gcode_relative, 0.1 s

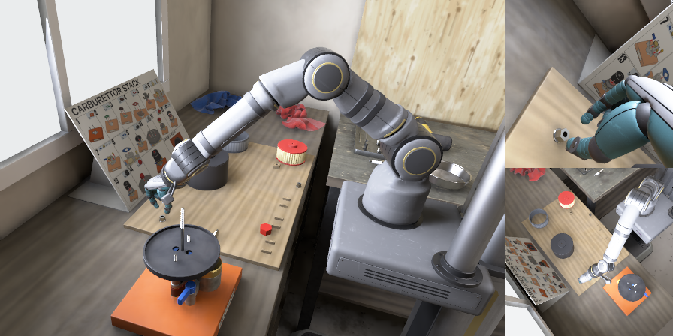R 595 119 875, -3 -17 -99, 97 -23 0, 11, tips 13 22 105, 13 56 105, 5 36 63. Base. Camera 209 779 1430, 21 -84 -49, -95 -29 9

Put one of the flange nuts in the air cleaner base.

G91 G1 X0.0 Y0.0 Z-6.4 A0.0 B0.0 C0.0 S11.3
